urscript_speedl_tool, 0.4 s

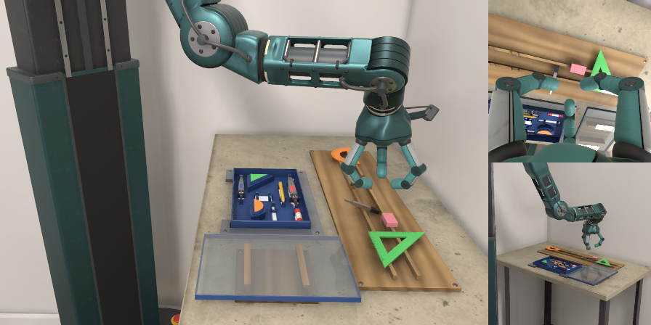R 254 349 687, 13 99 0, -27 3 -96, 37, tips 0 -27 137, 23 13 136, -23 14 137. Base. Camera 427, 1 41 91, 100 -2 0

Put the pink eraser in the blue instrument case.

speedl(in_tool([0.041, 0.030, 0.068, -0.16, -0.22, 1.55]), a=5)
rq_move(191)
set_thumb([0.000, 0.000, 0.000])
set_index([0.000, 0.000, 0.000])
set_middle([0.000, 0.000, 0.000])
set_base([0.000, 0.000, 0.000])
